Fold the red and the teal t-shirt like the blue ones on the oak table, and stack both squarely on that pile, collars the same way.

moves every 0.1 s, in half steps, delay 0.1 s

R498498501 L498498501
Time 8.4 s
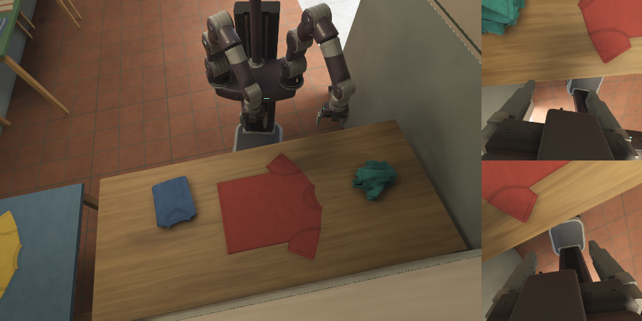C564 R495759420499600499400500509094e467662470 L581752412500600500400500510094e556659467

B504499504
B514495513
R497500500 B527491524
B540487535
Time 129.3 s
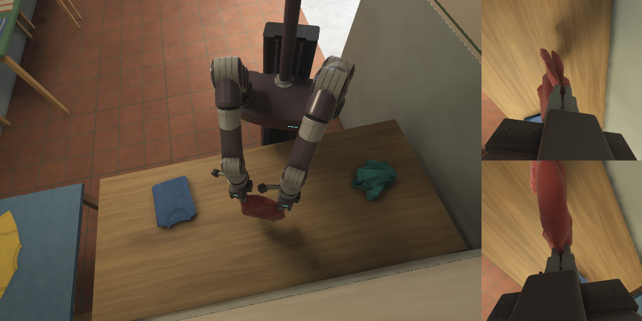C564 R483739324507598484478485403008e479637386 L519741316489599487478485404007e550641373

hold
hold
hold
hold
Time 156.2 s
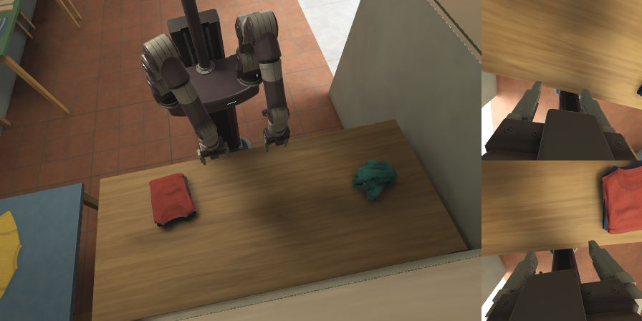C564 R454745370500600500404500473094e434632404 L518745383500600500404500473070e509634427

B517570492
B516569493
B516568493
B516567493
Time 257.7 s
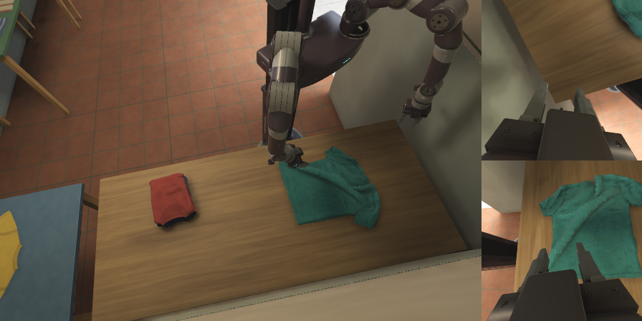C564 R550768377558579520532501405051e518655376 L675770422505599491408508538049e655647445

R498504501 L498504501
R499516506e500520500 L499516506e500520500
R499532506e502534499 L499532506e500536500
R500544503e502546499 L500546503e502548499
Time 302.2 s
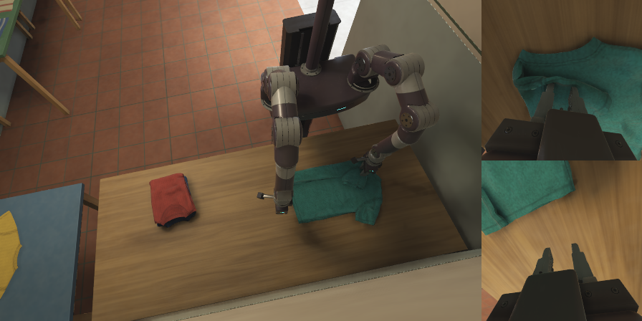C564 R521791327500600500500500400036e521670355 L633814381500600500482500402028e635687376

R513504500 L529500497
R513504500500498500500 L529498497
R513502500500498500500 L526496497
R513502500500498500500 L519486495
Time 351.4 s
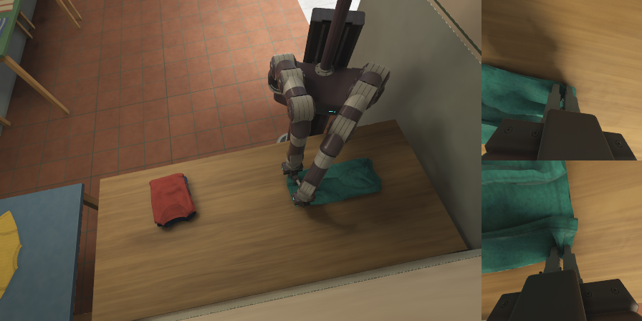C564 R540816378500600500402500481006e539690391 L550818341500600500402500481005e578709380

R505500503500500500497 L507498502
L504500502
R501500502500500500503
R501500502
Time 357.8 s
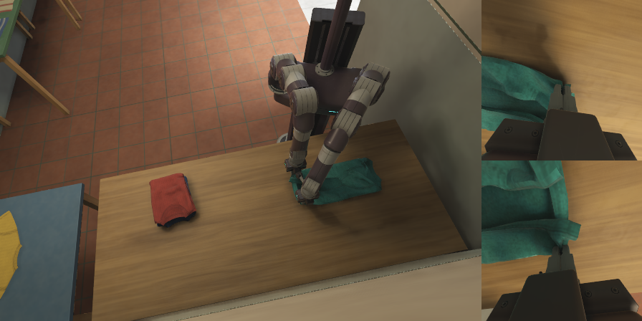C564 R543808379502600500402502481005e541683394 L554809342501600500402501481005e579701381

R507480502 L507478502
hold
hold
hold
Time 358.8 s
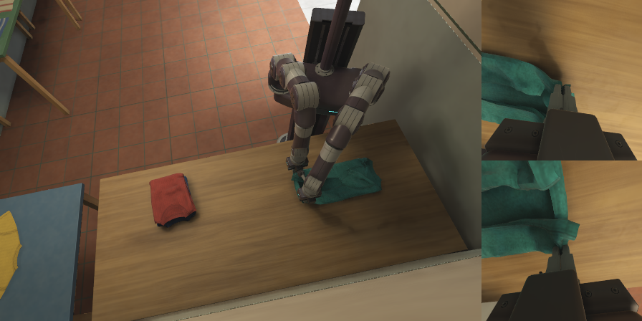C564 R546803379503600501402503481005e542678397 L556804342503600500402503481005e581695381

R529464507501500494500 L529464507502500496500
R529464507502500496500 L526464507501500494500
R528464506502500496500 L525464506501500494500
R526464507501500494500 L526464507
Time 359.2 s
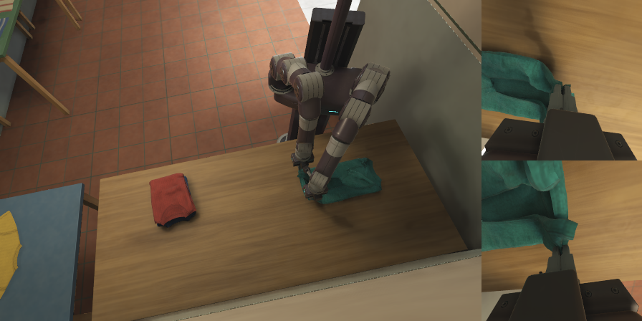C564 R552795380506600501402507481005e544671401 L562796343505600501402505482005e584687383

R529466507501500494500 L529464507502500496500
R536472510501500494500 L535470508501500494500
R543480512502500493500 L540478509501500494500
R546482509502500493500 L544484511501500494500
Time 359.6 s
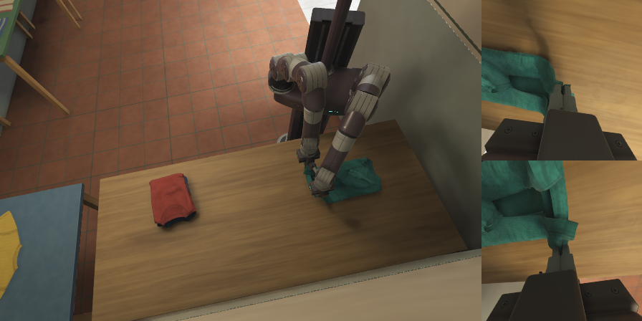C564 R558789381510600502402510481005e547666405 L567790344508600501402508482005e587680384

R546482509502500493500 L544484511501500494500
R546482512502500493500 L544482511502498496500
R546482512501500494500 L544482511501500494500
R546482512501500494500 L544482511501500494500
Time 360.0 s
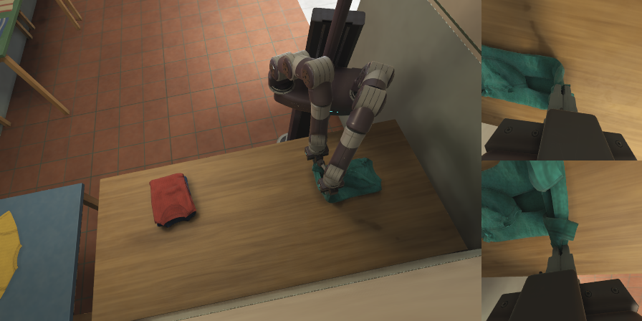C564 R569784383515599503403515482005e552664409 L578786346511599502402511481005e592675385

R544484511502500493500 L543482509502500493500
R546482509502500493500 L543482509
R546484509502500493500 L543484509501500494500
R548494512 L547494511
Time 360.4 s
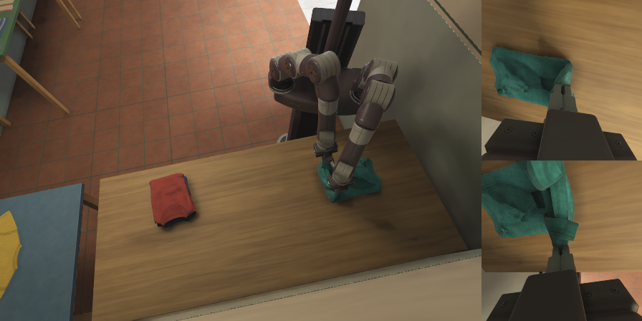C564 R579781385519598504404519482005e556662412 L588782347515599503403515482005e597670386

R551504513500500497500 L548504512
R551508513500500497500 L549508510500500497500
R551508513500500497500 L549508510
R551508513499500496500 L550508511500500497500
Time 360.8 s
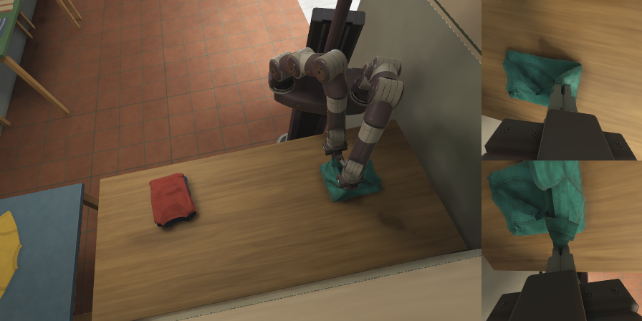C564 R591781388521598505404522482005e562664414 L599782349517599503403517482005e602669386

R550506511501500494500 L550508511
R551508513 L549508510499500496500
R550510511500500497500 L547510511
R543516512 L542516510500500497500
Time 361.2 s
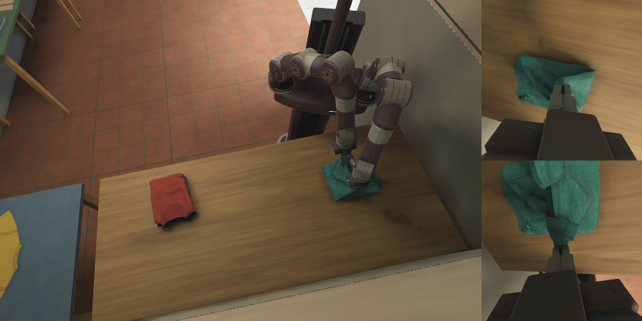C564 R601783389523597505404524482005e569667415 L609784351518598503403518482005e608668385

R534522511 L535522508
R530526509 L529524507
R532524508 L529524507
R533524509 L532526508
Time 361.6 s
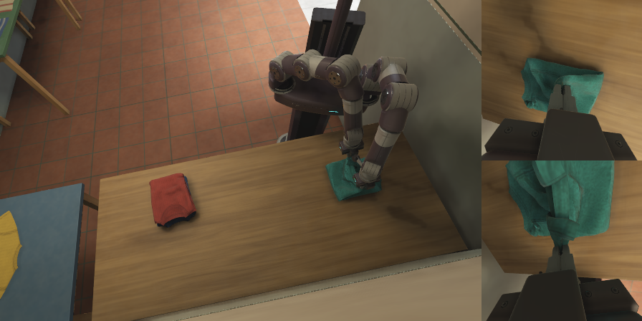C564 R611789392524597506405524482005e575673415 L618790353519598504404520482005e612671383

R533526509 L532526508
R533526509 L532526508
R530524509 L529522507
R518514506 L517512505
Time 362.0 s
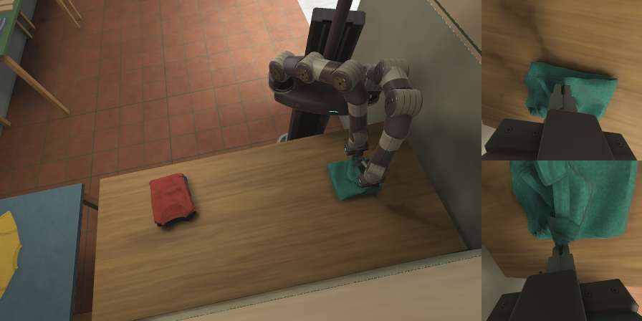C564 R619795393524597505405524482005e581679416 L626796354519598504404519482005e617675381

hold
L498498501
hold
hold
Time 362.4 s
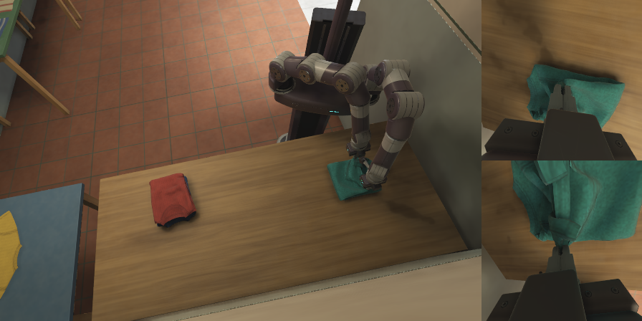C564 R622797393524597505405525482005e583681416 L628798354519598504404520482005e618677380

hold
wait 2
R507512505 L507510505
R516524507 L517524505
R521530507 L521530504
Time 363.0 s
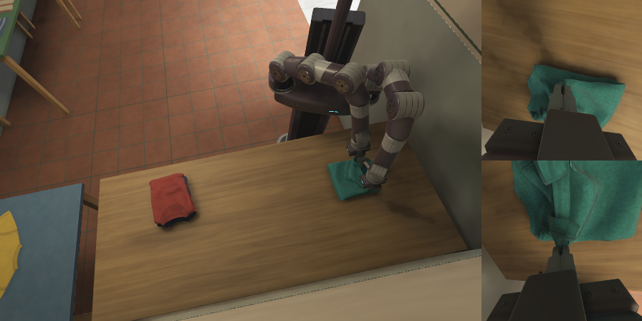C564 R622798394524597505405525482005e583682416 L629799354519598504404520482005e619678379

R521530504 L519530505
R521528507 L519528505499500498500
R516526507 L517526505
R509516505 L509514505
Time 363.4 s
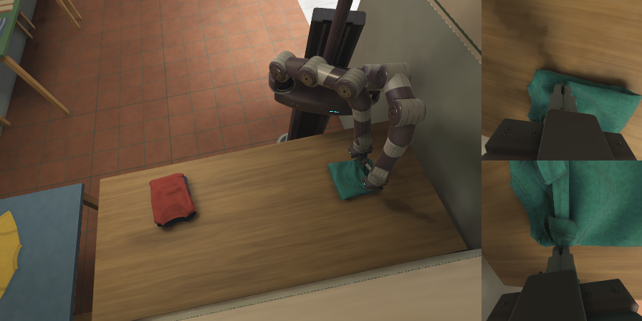C564 R627805394524597505405524482005e587690416 L633806355519598504404520482005e622684377

L502502503
hold
hold
hold
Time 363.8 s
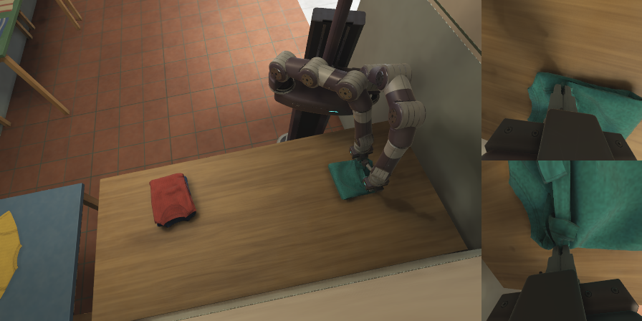C564 R629807395524597505405525482005e588692416 L635808355519598504404520482005e623686377

L498498501
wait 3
R504498505500500500525 L504496502500500500525
R509494505 L508494504
R508484504500500497500 L507484505
R504476502501500494500 L504474505500500497500
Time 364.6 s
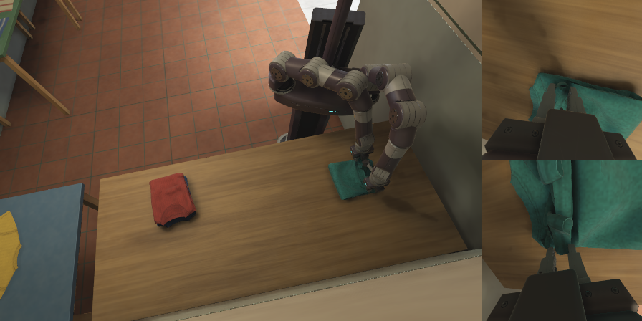C564 R630807395524597505405524482030e589692417 L636808355519598504404520482030e624685377

R498472501499500493500 L502470503501498494500
R498470501499500493500 L500470503
R501472502501500494500 L500470503500500497500
R498474501499500496497 L498472501500500497497
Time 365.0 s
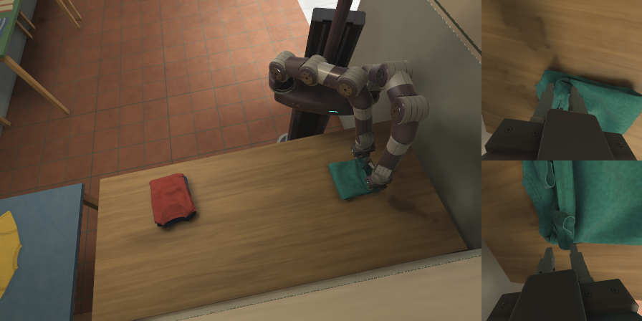C564 R631801395529596505406529482030e587687417 L637802356522598504404522481030e623680379

R476482496 L480480501500500497500
R454488491502500499497 L458488498502500499496
R446490487 L446490497
R446492487500500500496 L446492497500500500497
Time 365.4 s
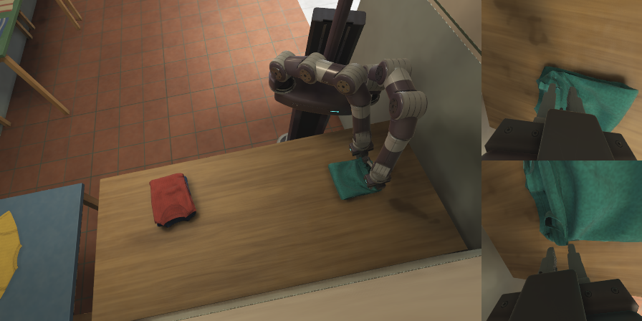C564 R628798394530595505407531482024e583683416 L634798355523597504405524481023e620677380

R447492488 L448492498
R450492492 L453490499
R468494495 L472494500
L490498500
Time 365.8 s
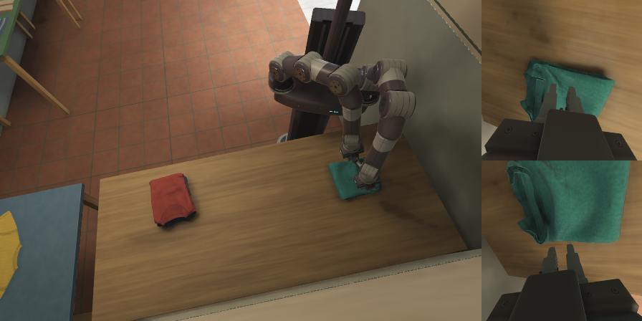C564 R616796391531595505407532482020e576679413 L622797354524597505405524482020e612677381

hold
L500498503
hold
hold
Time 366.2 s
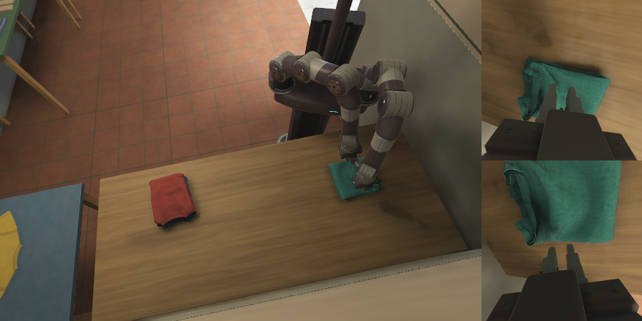C564 R613795390531595506407531482020e576679412 L620796354523597505405524482020e611677381

R497498502
R497498502
L500498503
hold
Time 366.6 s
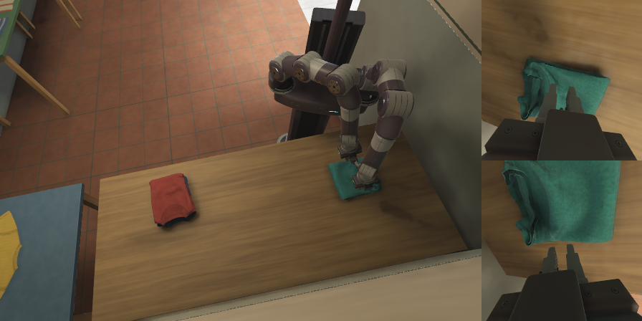C564 R613795390531595506407531482020e576679412 L620796354523597505405524482020e611677381

hold
R502514503499500498497 L503512507501500502496
R509528505497500500493 L509526511503500500492
R512532506 L512532508504500499500
R512532506500500500497 L512532508504500502497
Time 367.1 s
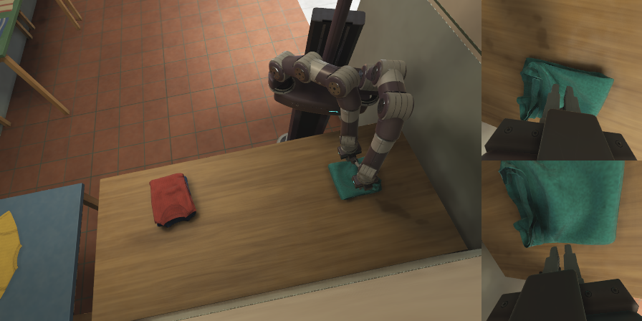C564 R614799391531595505407531482013e577682412 L621799355523597506405524482012e612679380

R512530506 L512532511504500502500
R512530506499500498500 L512532511504500502500
R512530506497500500500 L510532510503498500500
R512528506 L512530508503498500500
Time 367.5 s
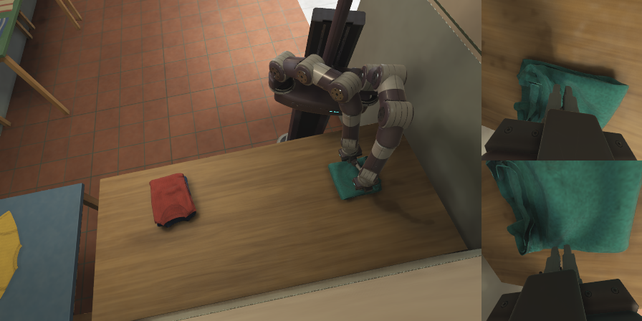C564 R617806391531595505407531482009e580689411 L624807357522597510404523483008e614685377

R515518506 L517518509503500500500
R521506507499500498503 L522504508500500500497
R525500508499500498497 L523500507
R525498508500500500495 L523500507
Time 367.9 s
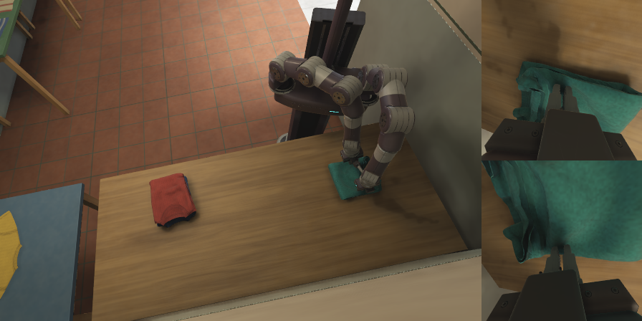C564 R621811392531595504407531482013e583693412 L628812358521597512404523482007e617689375

R523500507500500500500 L525500508500500500507
R523500507 L523498507
R523500507 L523498507
R522500508 L523500507500500497497
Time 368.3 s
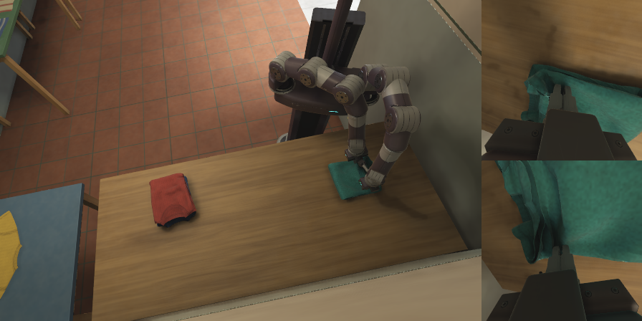C564 R627811393531595504407531482005e586695414 L634812360521597512404523482005e621689375

R526498507 L526498507
R529498507 L529498507
R529498507 L529498507500500500509
R529498507 L529498507
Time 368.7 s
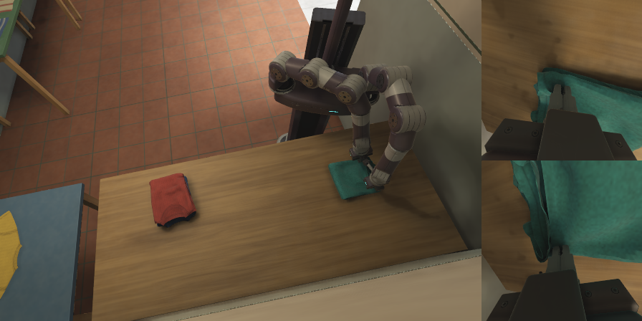C564 R632811394531595504407531482005e589696416 L639812360522597512404524483005e626690375

R529498507 L530496509
R527498509 L529496510
R527498509 L527496509
R529496507 L529496507
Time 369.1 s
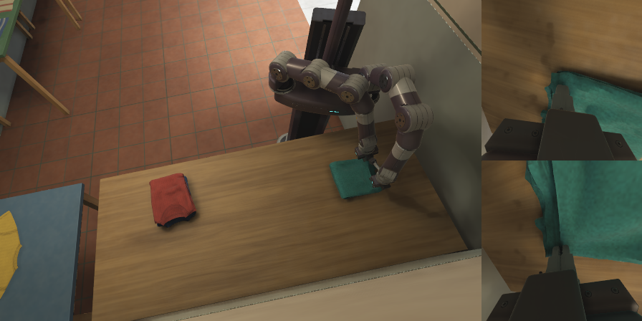C564 R640811396530595504407531482005e592699418 L646812362521597512404523482000e631689376

R525490508 L526490507
R521482507 L521484507
R511488504 L509486505
hold
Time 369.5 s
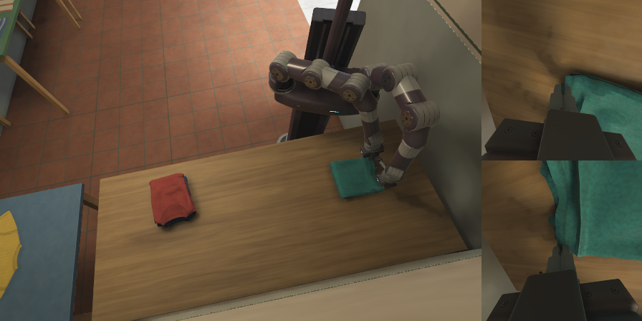C564 R645809397530595504407531482005e594699421 L652811363521597512404523483004e635688378

R498498501 L498498501
hold
hold
hold
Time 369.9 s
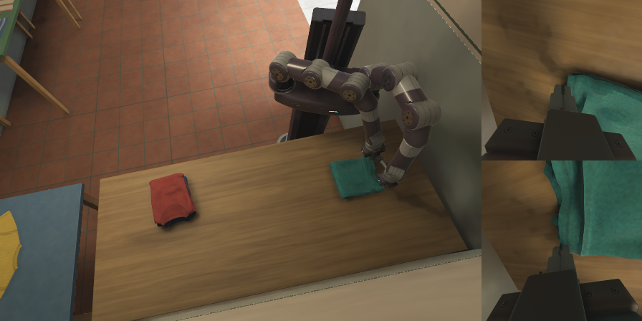C564 R646809397531595504407531482005e594699421 L653810363522597512404524482004e636687378

R498494504 L500492503
R498480504e500484500 L500480503e502482499
R498464501e500468500 L498464501e502468499
R498452501e500456500 L497454502e500456500
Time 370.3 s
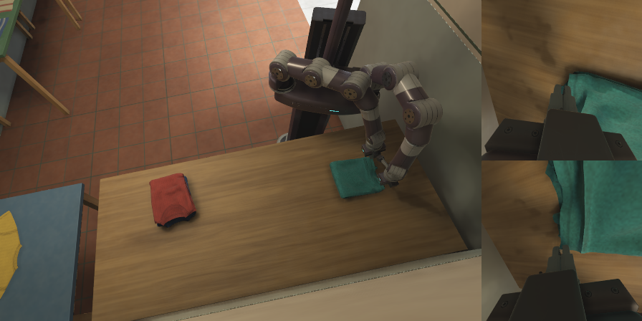C564 R646806397531595504407531482005e594698421 L653807363522597512404524482004e636685378

R497448502e500452500 L498448504e501452502
R498450504e500454500 L500450503e503454500
R500456503e500460500 L500456503e502460499
R498470501e502472499 L498470501e502470496
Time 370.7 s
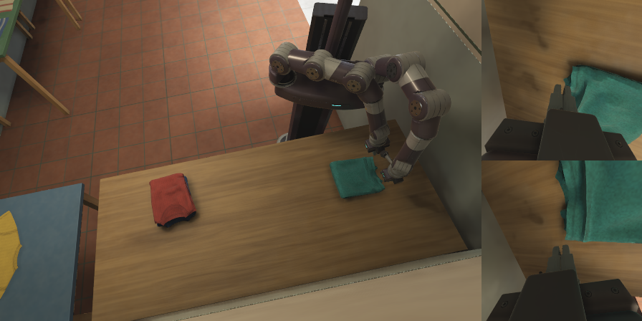C564 R646795397531595504407531482005e594687421 L653796363522597512404524482004e636675378

R498486501 L498486501e502486496
hold
hold
hold
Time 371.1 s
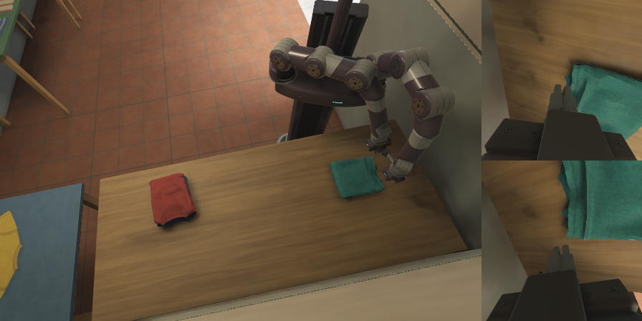C564 R646793397531595504407531482005e594683421 L653794363522597512404524483004e636671377

L498496504
R491498502500500500509 L493496501500500500509
R465498495498500501500 L467498491498500501500
R435500486498500504507 L437498482497500502508
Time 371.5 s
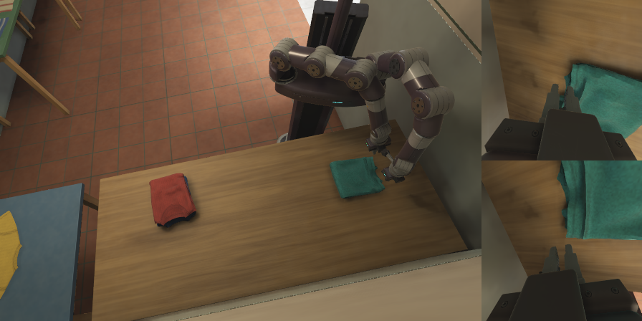C564 R645793397530595504407531482014e594683421 L651794363521597512404523482013e635671378

R422498483498500504500 L422498476497500502500
R419498483497500505509 L420498474495500504508
R421500484498500507500 L423498474495502504500
R425502486498500507505 L426498478495502504506
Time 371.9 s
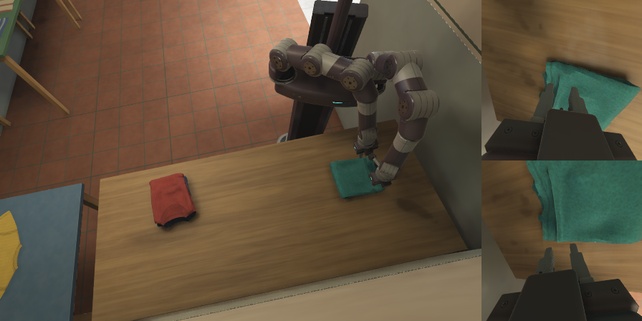C564 R628793392527596502406527481031e588678416 L635794357520598509404521482030e625671376

R432504488498500507500 L432502483497500505500
R438508490498500507506 L439506485497500505505
R443510492498500507500 L443510487495500504500
R444510491498500507505 L444510488495500504506
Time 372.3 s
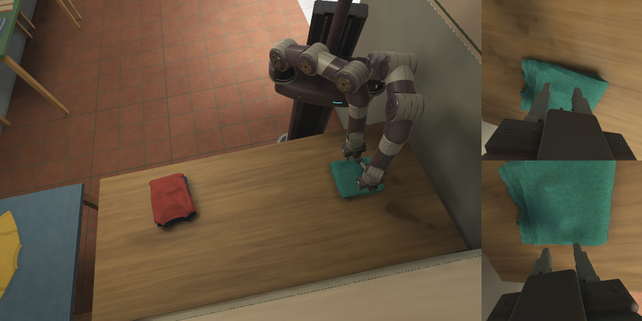C564 R615794390524597501405523481042e582675411 L622795353518598507403519482040e615673375

R443508489496500508500 L443508489497500505500
R443510492496502508506 L443508489497500505505
R444510491498502507500 L444508488495500504500
R447510494498500507500 L448510490495500504500
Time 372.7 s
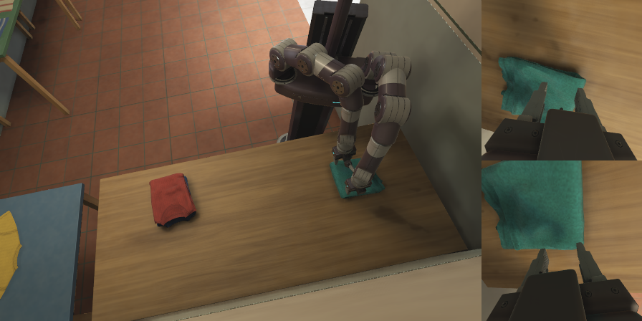C564 R602797387518598499403517481052e577675408 L609797350515599504403516482051e607676375

R466504496 L468504495
R488500502 L490500500
hold
hold
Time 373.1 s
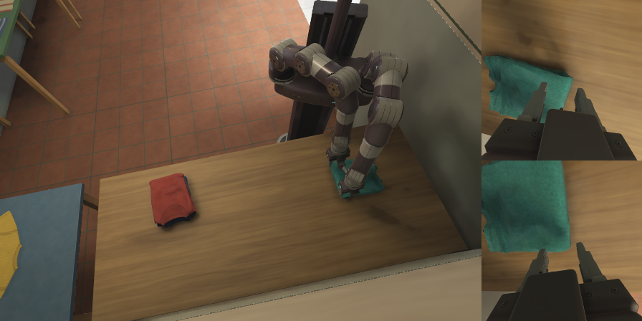C564 R596798386516599498403515481052e574675406 L603799349514599503403514481051e603678375

hold
hold
R499516506 L497516502
R500534510 L495534504
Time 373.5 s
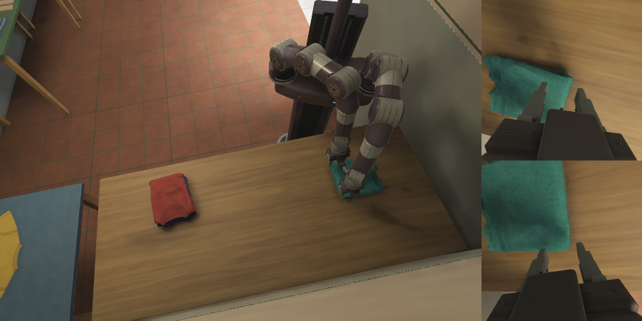C564 R596798386515599498403515481052e574675406 L603799349514599502403514481051e603678375

R502540512 L495540504
R503538510 L497538502
R501532507 L497532502
R500524503 L497524502
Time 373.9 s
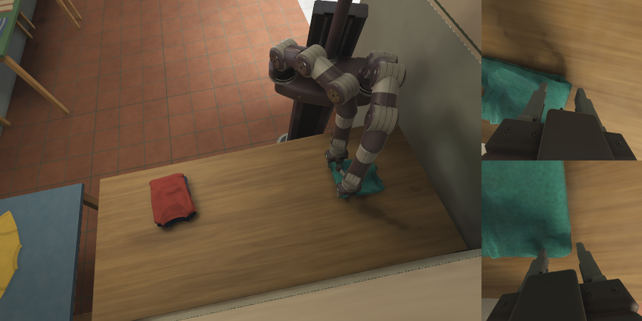C564 R597808388515599499403515481052e576683406 L603808349514599503403514481051e602685373

R500520503 L497520502
R500520503 L500520503
R498520501 L500520503
R498518501 L498518501
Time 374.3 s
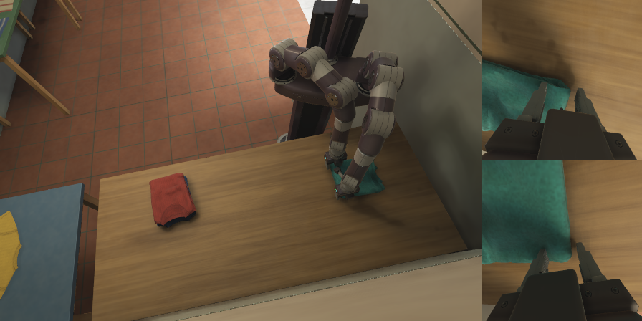C564 R597812388515599498403515481052e576689406 L602813349514599503403514481051e602691373

R498510501 L498510501
hold
hold
hold
hold
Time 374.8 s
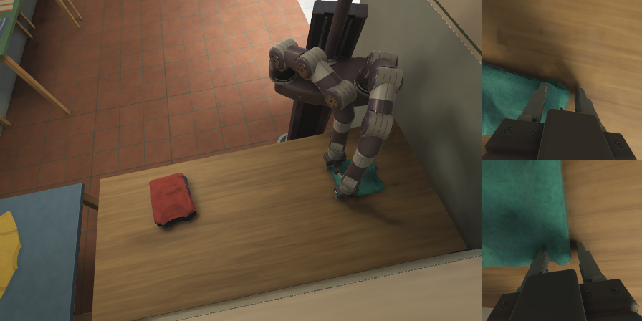C564 R597815388515599498403515481053e576692406 L602816349514599502403514481051e602693373

hold
R500502503 L498500501
L498502501
R497502502 L500502503
R497500502
hold
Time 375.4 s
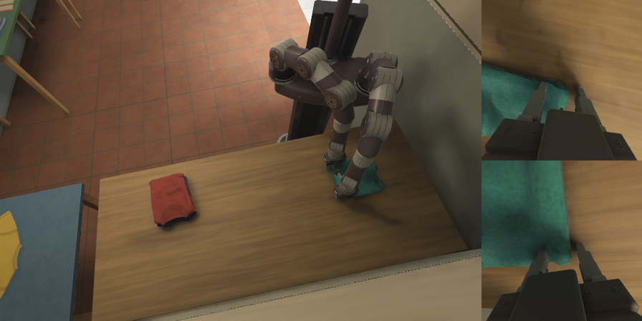C564 R597815388515599498403515481053e576692406 L602816349514599503403514481051e602694373

hold
R498502504 L498500501
R500504503 L498502501
L498502501
